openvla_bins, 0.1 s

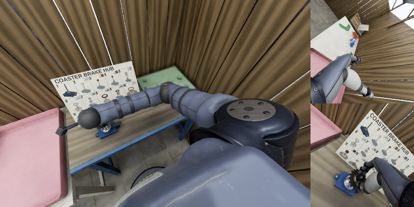R -286 87 594, -2 55 83, -50 -73 47, 23, tips 14 26 124, 25 63 126, 6 66 125, -10 43 56, -22 42 51. L -610 99 151, -60 -69 41, 75 -66 -2, 96, tips 15 12 123, 21 -106 124, 4 -106 125, -13 -107 122, -28 -104 102. Base. Head -36 55. Camera 1519, 0 -58 -82

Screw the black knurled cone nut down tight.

128 128 128 128 105 95 90 129 129 128 127 129 128 128 128 128 128 126 130 127 128 131 128 128 128 128 128 128 255 128 128 128 128 128 128 128 128 128 128 128 128 128 128 128 128 128 128 128 128
